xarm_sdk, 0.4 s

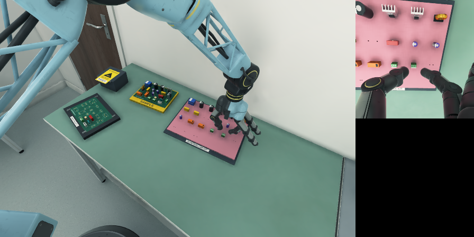R 585 -576 70, -1 -4 -100, -42 -91 4, 25, tips 0 -25 176, 30 123 159, 0 23 178, -30 125 157. Camera 96 -399 674, 66 4 -75, 7 -100 1
arm.set_servo_cartesian([585.1, -576.3, 69.7, 177.6, -0.2, -25.0])
arm.set_gripper_position(141)
arm.move_thumb(0.0, -25.2, 175.8)
arm.move_index(30.3, 122.8, 158.8)
arm.move_middle(0.0, 23.3, 178.2)
arm.move_ring(-30.3, 124.9, 156.9)

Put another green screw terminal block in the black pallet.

arm.set_servo_cartesian([584.0, -575.6, 60.7, 177.7, -0.1, -25.1])
arm.set_gripper_position(119)
arm.move_thumb(0.0, -23.2, 175.3)
arm.move_index(30.3, 125.1, 156.6)
arm.move_middle(0.0, 19.8, 177.2)
arm.move_ring(-30.3, 124.4, 157.1)
